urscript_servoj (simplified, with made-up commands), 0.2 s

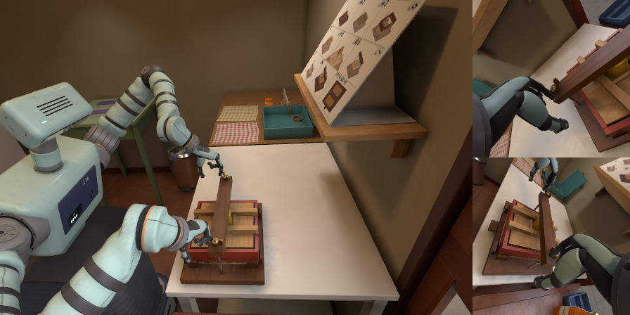R joints 84 74 -42 107 122 -84 24, 552 -177 956, 0 0 -100, 58 81 0, 32, tips 13 7 105, 12 67 105, 5 36 62. L joints 145 63 -112 118 104 -79 119, 541 118 955, 0 0 -100, -99 -17 0, 31, tips 12 -8 105, 14 -66 106, 5 -37 62. Torso joints 119. Base. Camera 705 -544 1455, -10 83 -55, 99 6 -8
right: servoj([1.4714, 1.2890, -0.7278, 1.8730, 2.1225, -1.4698, 0.4187])
right: rq_move(155)
right: set_thumb([0.013, 0.007, 0.105])
right: set_index([0.012, 0.067, 0.105])
right: set_middle([0.005, 0.036, 0.062])
left: servoj([2.5307, 1.0928, -1.9521, 2.0664, 1.8111, -1.3838, 2.0685])
left: rq_move(156)
left: set_thumb([0.012, -0.008, 0.105])
left: set_index([0.014, -0.066, 0.106])
left: set_middle([0.005, -0.037, 0.062])
set_torso([0.119])
set_base([0.000, 0.000, 0.0000])

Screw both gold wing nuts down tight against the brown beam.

right: servoj([1.4987, 1.2437, -0.7495, 1.8483, 2.1029, -1.4797, 0.4372])
right: rq_move(153)
right: set_index([0.014, 0.069, 0.106])
left: servoj([2.5047, 1.0936, -1.9498, 2.0192, 1.8024, -1.3715, 2.0240])
left: rq_move(153)
left: set_thumb([0.012, -0.007, 0.105])
left: set_index([0.012, -0.069, 0.106])
left: set_middle([0.005, -0.036, 0.062])
set_base([0.000, 0.000, 0.0004])
